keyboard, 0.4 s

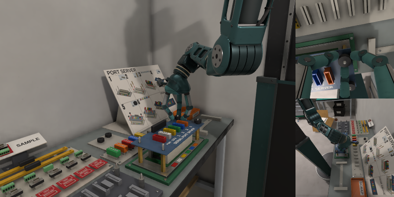R 110 230 700, 1 100 0, 97 -1 24, 28, tips 0 -23 152, 19 11 153, -19 11 152. Base. Camera 320, -1 22 98, 100 3 0

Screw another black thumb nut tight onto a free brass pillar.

> e12 x21 thumb 0 9 -5 index -14 -7 -8 middle 14 -8 -7
